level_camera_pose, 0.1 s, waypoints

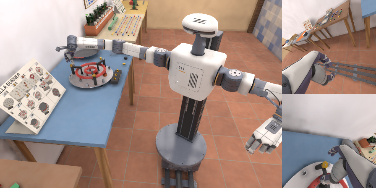R -557 689 1254, 1 100 0, -68 1 74, 78, tips 15 1 124, 24 93 126, 6 95 125, -10 40 66, -21 39 60. L 431 596 412, -1 100 1, 83 0 55, 25, tips 15 -27 124, 24 -67 126, 7 -67 126, -10 -40 66, -21 -40 60. Base. Camera 819, 0 63 78, 100 1 0
R361672564501600500432501574078t500500500i500500500m500500500r500500500l500500500 L608649353499600501583500555025t500500500i500500500m500500500r500500500l500500500 B500500500

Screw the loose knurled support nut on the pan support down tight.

R361673564500600500422500562041t500521500i500482500m500481500r500500499 Ll500500499
